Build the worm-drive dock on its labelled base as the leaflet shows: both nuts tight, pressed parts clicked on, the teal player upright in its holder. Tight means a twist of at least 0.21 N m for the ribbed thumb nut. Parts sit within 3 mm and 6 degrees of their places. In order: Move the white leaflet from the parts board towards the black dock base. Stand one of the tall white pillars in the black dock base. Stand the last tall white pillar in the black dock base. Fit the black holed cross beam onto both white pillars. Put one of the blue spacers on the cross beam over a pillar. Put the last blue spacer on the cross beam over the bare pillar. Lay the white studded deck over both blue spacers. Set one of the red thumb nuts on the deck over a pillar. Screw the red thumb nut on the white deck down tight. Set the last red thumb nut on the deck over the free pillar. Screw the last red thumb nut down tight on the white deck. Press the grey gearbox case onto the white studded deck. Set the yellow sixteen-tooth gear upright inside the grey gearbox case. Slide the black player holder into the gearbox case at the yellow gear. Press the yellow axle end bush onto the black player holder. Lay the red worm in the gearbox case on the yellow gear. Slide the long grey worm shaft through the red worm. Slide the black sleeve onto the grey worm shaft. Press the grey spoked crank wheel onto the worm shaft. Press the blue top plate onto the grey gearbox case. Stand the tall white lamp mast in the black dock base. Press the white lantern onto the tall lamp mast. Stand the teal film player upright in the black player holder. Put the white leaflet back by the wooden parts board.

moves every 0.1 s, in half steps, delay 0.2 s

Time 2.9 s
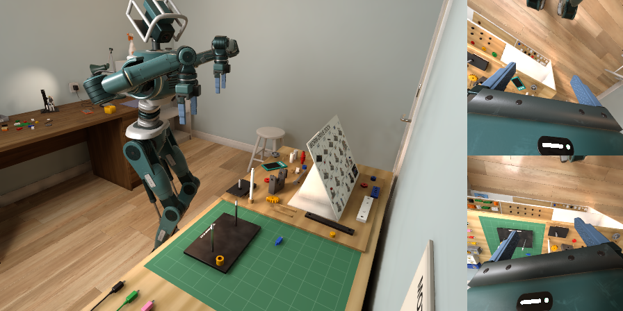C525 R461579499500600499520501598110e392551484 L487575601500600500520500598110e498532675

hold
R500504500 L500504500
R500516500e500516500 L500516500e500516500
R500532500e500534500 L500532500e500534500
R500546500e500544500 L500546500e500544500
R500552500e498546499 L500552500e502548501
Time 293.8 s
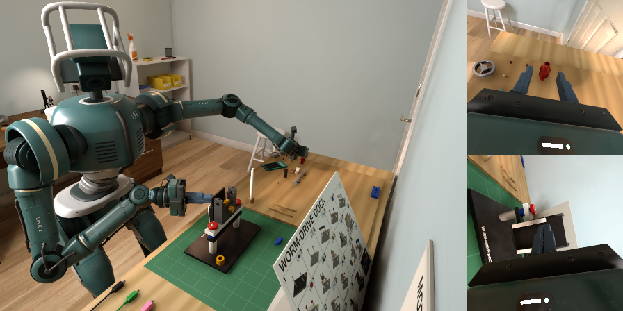C525 R486623436600501498500400499000e374655399 L585639561549547573583500444048e498580551

L508514508
L513528514501500498500
L516534518
L516530520
L514526519
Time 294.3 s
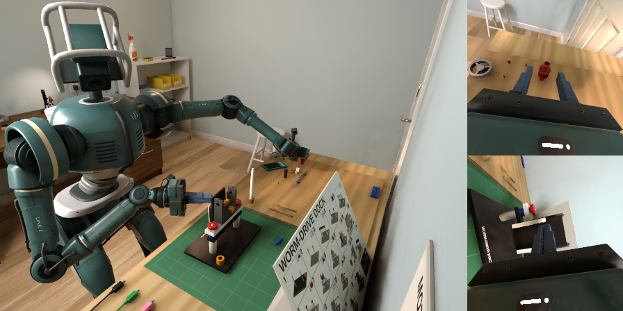C525 R486623436600501498501400499000e374655399 L587643563549546574583500444048e499583549

L510522517
L507514509
hold
hold
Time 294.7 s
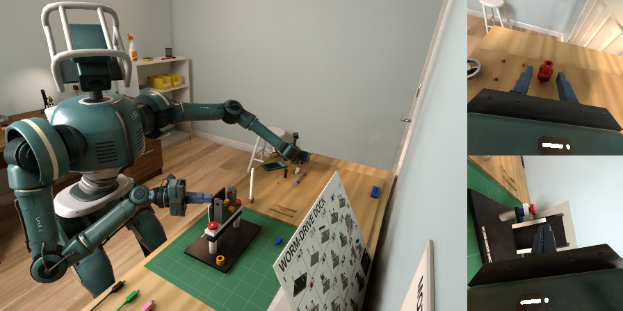C525 R486623436600501498501400499000e374655399 L590648567549546574583500444048e500586546

L499498502500498500460
L499498502500498500460
L498500499500500500460
hold
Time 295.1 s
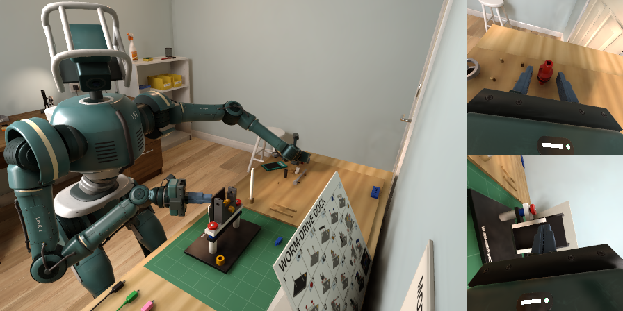C525 R486623436600501498500400499000e374655399 L590648567549546574583500445048e500587546

hold
L502500501500500500460
L500500500500500500467
hold
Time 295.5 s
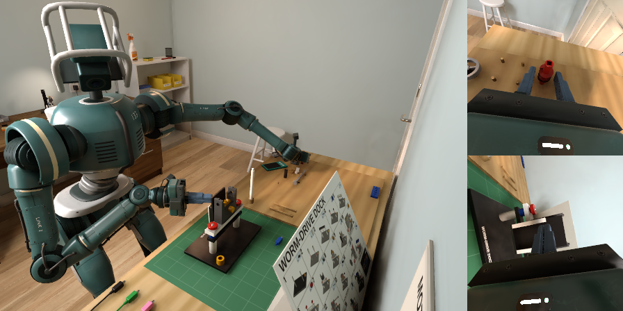C525 R486623436600501498500400499000e374655399 L590648567549546574583500445033e500587546

hold
hold
L500482500
L500460500497500501500
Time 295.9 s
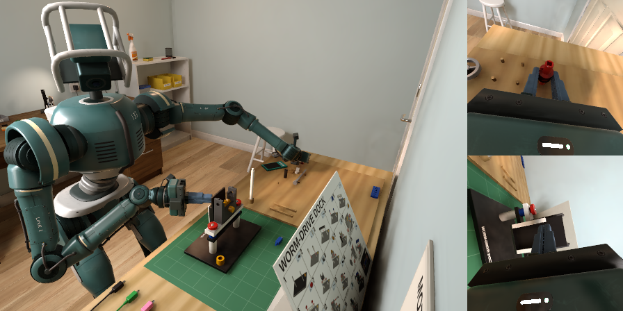C525 R486623436600501498500400499000e374655399 L590648567549546574583500445025e500587546

L495444491489500506500
L485438479480500511500
L468436452473500517500
L454438430467500521500
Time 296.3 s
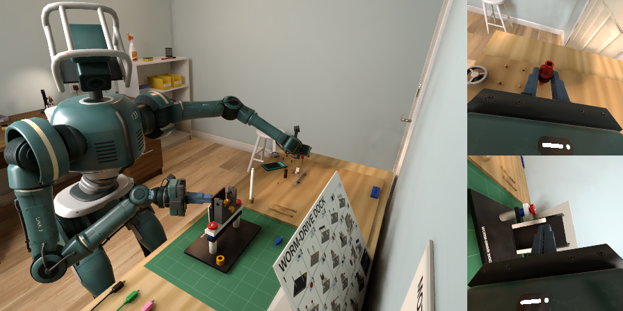C525 R486623436600500498500400499000e374655399 L589639565548552571583499445025e499583550

L446444416470500520500
L440454411473498517500
L437462408476498516500e493478506
L438464406476498516500e500474496
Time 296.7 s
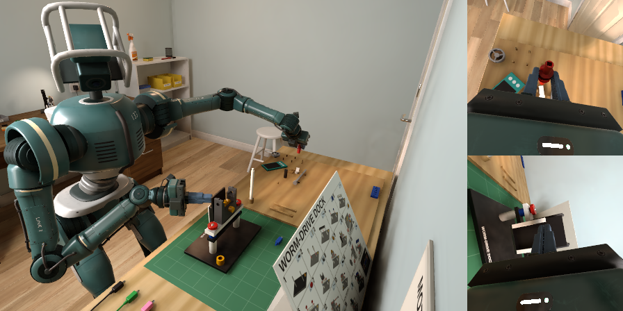C525 R486623436600500498500400499000e374655399 L579626550539573556583498445025e495575557

L437468404479498515500
L436472401479500513500
L436474401481500514500
L435476403481498514500
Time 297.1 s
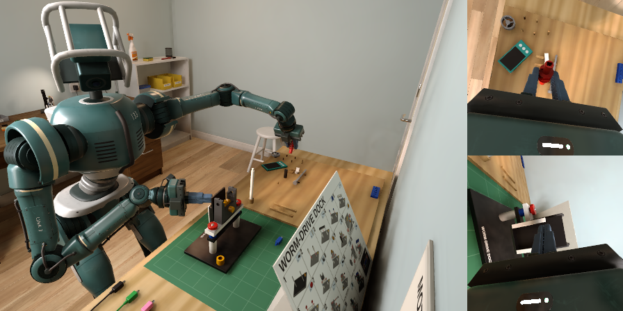C525 R486623436600500498500400499000e374655399 L565618529531585543584497446025e494570558

L434478400481498514500
L434480400480500511500e512482472
L434482398480500511500
L434482400482498512500
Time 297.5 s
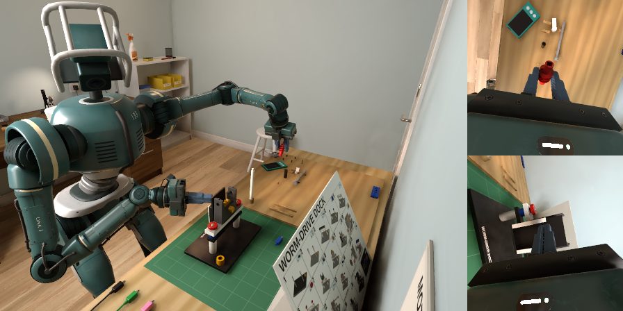C525 R486623436600501498500400499000e374655399 L550612508522593530584497446025e496568553

L434486400481498514500
L434486400481500514500
L434486400479500513500e512484457
L434486400479500513500
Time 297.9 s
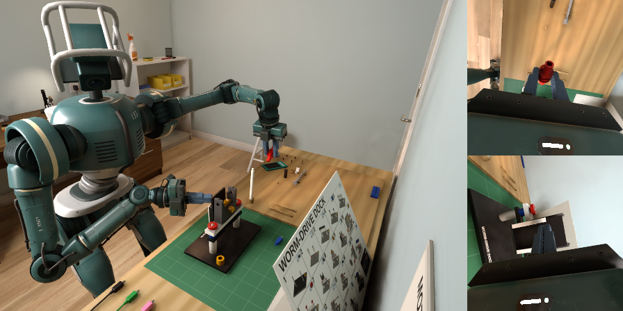C525 R486623436600501498501400499000e374655399 L534608483513598515585497447025e499564544

L434488400479500513500
L434490398479500513500
L434492398477500512500
L432492399477500514500
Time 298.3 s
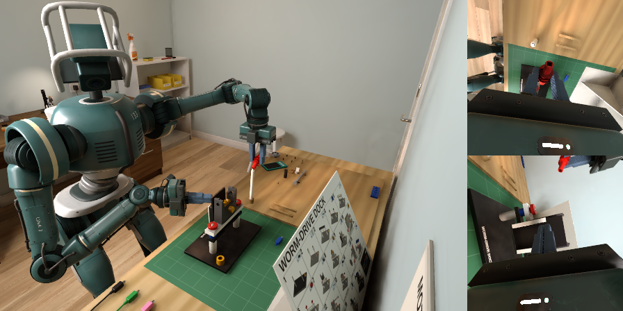C525 R486623436600501498501400499000e374655399 L521605464505600502585497447025e501562536

L432494399473500517500
L433498398468500519500e506506461
L437504404459498524500e507522479
L446512416456498527500
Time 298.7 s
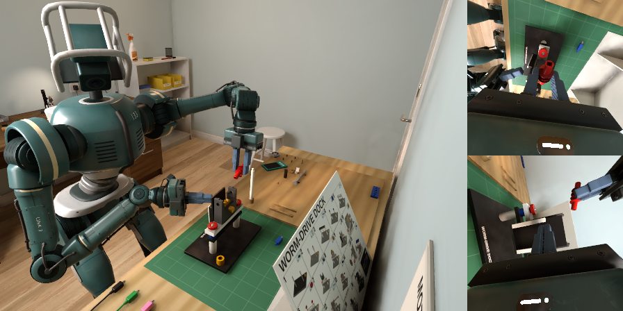C525 R486623436600501498501400499000e374655399 L504604438491598480585497448025e503563523

L470526453468500519500
L492534483
L499522497
L500508500500500500500
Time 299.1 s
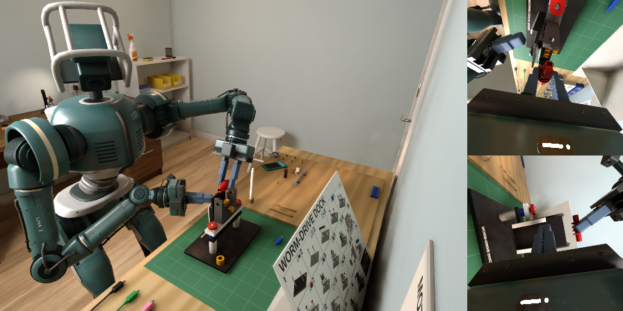C525 R486623436600501498501400499000e374655399 L496608427479589459586497449025e505569522

hold
hold
L502500501
hold
hold
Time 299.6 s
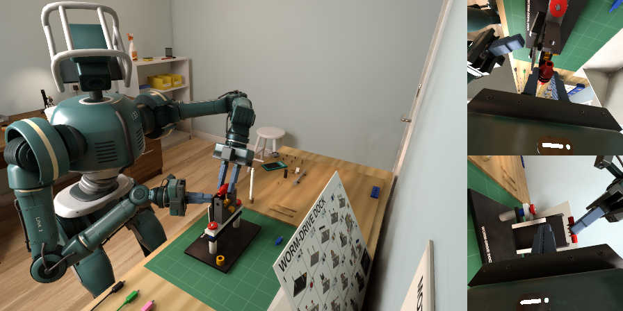C525 R486623436600501498500400499000e374655399 L496610426479589459586497449025e505571523

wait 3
L502506501489500506500
L504510500478500510500
L506512502483502508500
L502512501492502503500
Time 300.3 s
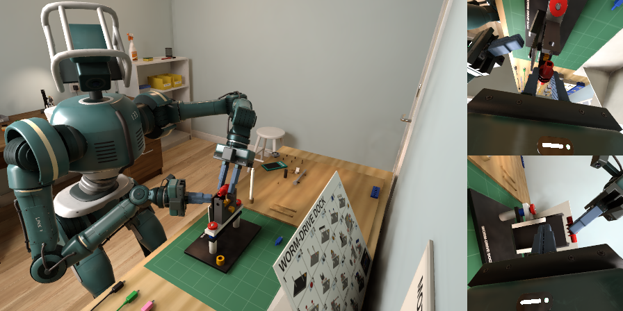C525 R486623436600500498500400499000e374655399 L497611426476586454586497449025e505572524

L500508500497500501500
L503504503
L503504503505500498500
L502504501510500496500
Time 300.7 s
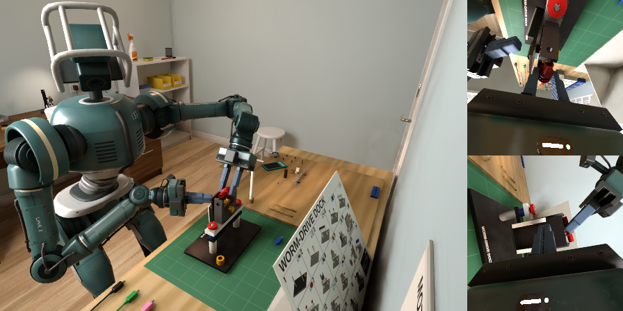C525 R486623436600501498500400499000e374655399 L497613427474582449586496449025e505576529

L502506501512500492500
L502506501510500491500
L499506502506500496500
L498506499
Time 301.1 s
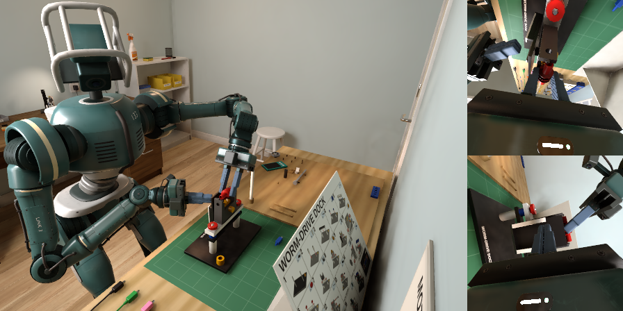C525 R486623436600500498500400499000e374655399 L497613427477586455586496449025e505574526

L498506499502500501500
hold
hold
hold
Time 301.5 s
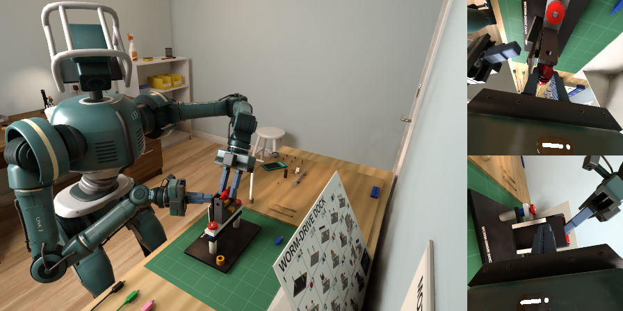C525 R486623436600501498501400499000e374655399 L497615427478588457586497449025e505574525

L497506501
L497512503
L497512503
L500510500
L500510500
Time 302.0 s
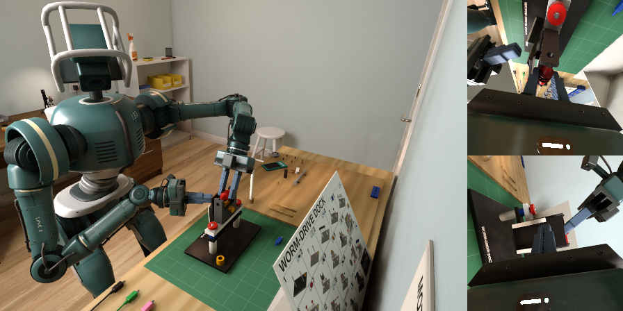C525 R486623436600501498500400499000e374655399 L497616427478588457586497448025e505574525

L500510500
hold
hold
L500502500500500500510
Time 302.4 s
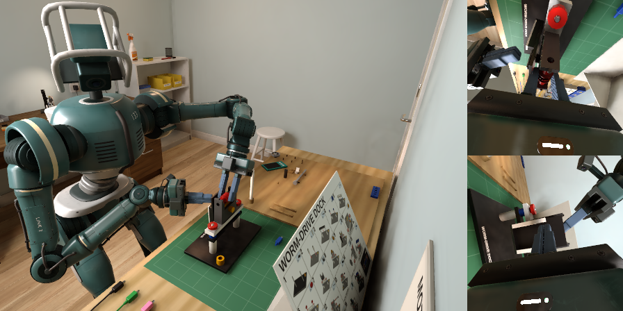C525 R486623436600501498500400499000e374655399 L497618427478588457586497449025e505575525

L500502500500500500504
hold
L500500500
L502496501
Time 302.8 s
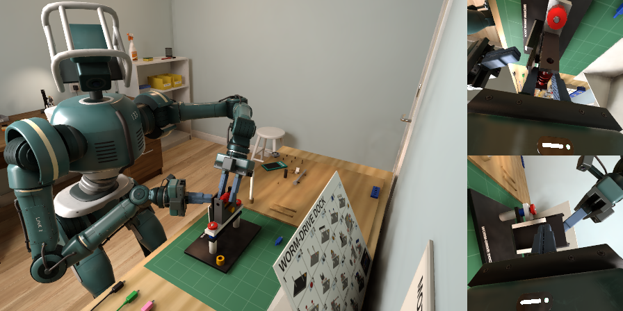C525 R486623436600501498501400499000e374655399 L497618427478588457586496449029e505575525

L504484506
L508472512
L509468515
L509472515
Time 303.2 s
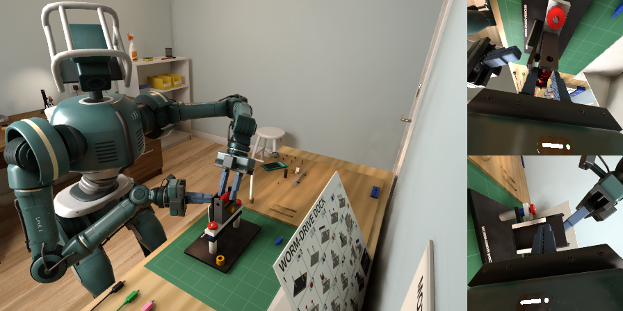C525 R486623436600501498500400499000e374655399 L498615428478588457586496448029e505574526

L505482509
hold
hold
hold
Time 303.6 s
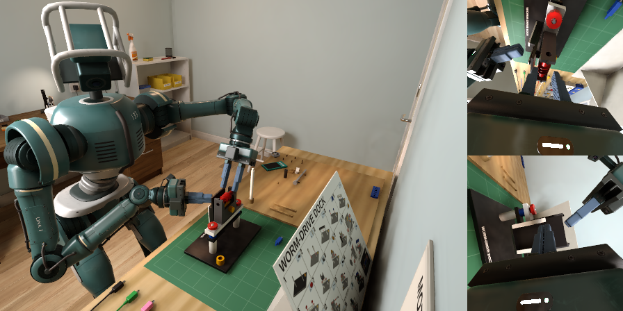C525 R486623436600500498500400499000e374655399 L499611430478588457586496449029e505573528

hold
L503494503498516490511
L509486510497534481500
L517480520496548474500
L526480531495558470500
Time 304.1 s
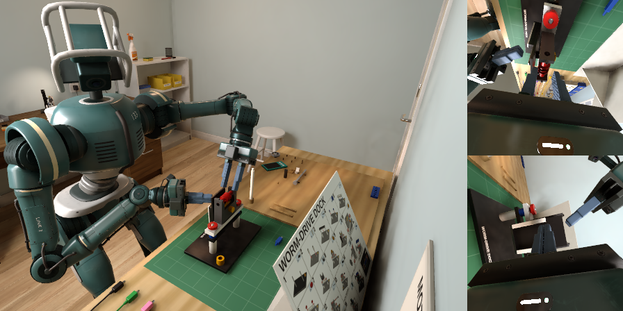C525 R486623436600501498501400499000e374655399 L499610431479588458581492441034e505573528

L539482542496562468500
L547486553498564469500
L554490562497566471500
L561494571499566471500
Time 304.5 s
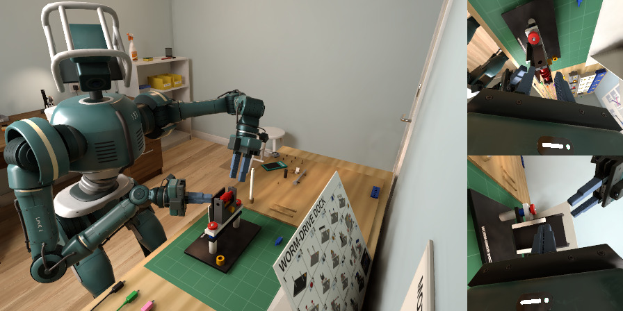C525 R486623436600500498500400499000e374655399 L506606439482592464544475414040e504572530

L567500578498566473500e491498535
L570506580500566474500
L571512582499564476500
L571516582500562478500
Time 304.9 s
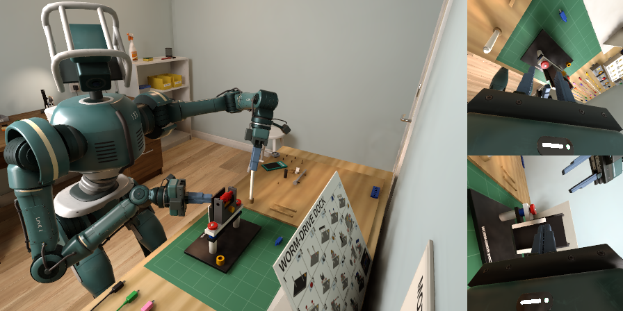C525 R486623436600501498500400499000e374655399 L520605455485595471492470405040e503572537

L573520583502560479500
L572524581502560481500
L570528580503560482500
L569532579503562482500
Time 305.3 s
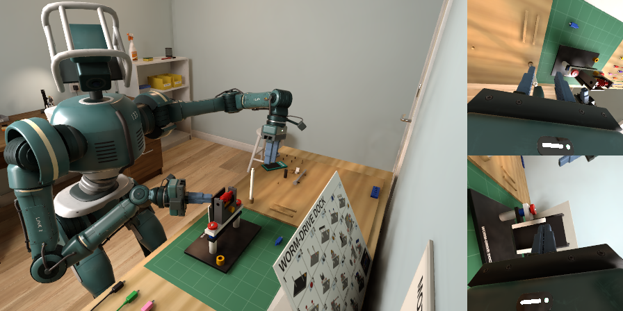C525 R486623436600501498500400499000e374655399 L538610476489597479441476423040e501575545

L568538576504562484500
L568542576504564484500
L566548574504568484500
L563554572506568485500
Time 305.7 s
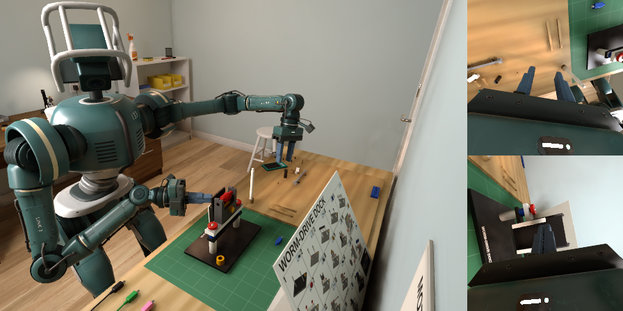C525 R486623436600501498501400499000e374655399 L551617491492599485413486453040e500577547

L556558563508570486500
L549560553507572488500
L539562542508572491500
L529562534508568491500e504512491
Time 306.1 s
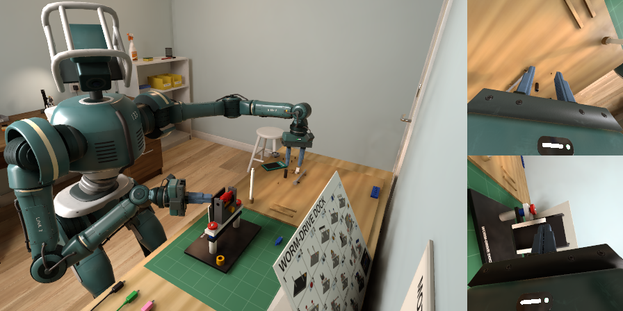C525 R486623436600501498501400499000e374655399 L564629506496600493400496503040e501580545

L519554521508558492500
L511538511506542496500
L505520504503522497500
L501506503501508498500
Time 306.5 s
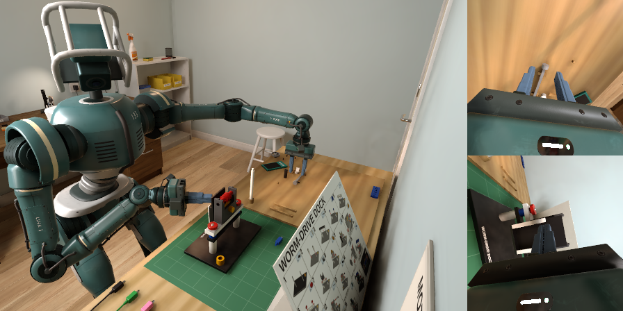C525 R486623436600500498500400499000e374655399 L570642513500600500414500550040e502584542

hold
hold
hold
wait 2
L498516499500498500500
